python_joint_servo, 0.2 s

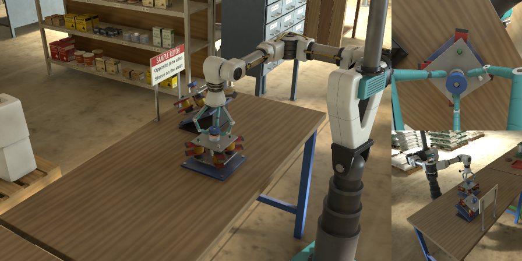R joints 94 -6 -92 92 91 -88 -28, 465 235 124, 0 0 -100, -60 80 0, 51, tips 0 -32 172, 28 16 171, -28 16 171. Torso joints 332. Base. Camera -650 1309 988, 66 -58 -48, -66 -75 -1
arm.servo_j([1.646, -0.103, -1.606, 1.614, 1.590, -1.533, -0.494])
arm.gripper.move(0.051)
arm.move_thumb(0.000, -0.032, 0.172)
arm.move_index(0.028, 0.016, 0.171)
arm.move_middle(-0.028, 0.016, 0.171)
torso.move(0.332)
base.move(0.000, 0.000, 0.000)

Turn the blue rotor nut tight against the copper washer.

arm.servo_j([1.643, -0.102, -1.602, 1.612, 1.588, -1.536, -1.212])
arm.move_thumb(0.000, -0.031, 0.171)
